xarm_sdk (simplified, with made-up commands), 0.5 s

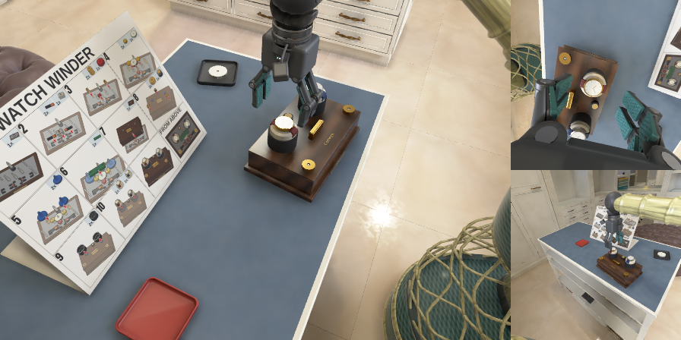R 723 -70 159, 0 -1 -100, 87 -50 1, 84. Base. Camera 768 517 653, 0 -65 -76, -100 -4 3
arm.set_servo_cartesian([722.8, -69.6, 159.0, 179.6, 0.4, 60.3])
arm.set_gripper_position(637)
base.move(0.0, 0.0, 0.0)

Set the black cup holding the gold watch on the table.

arm.set_servo_cartesian([719.0, -64.4, 106.0, 179.9, -0.5, 60.3])
arm.set_gripper_position(576)
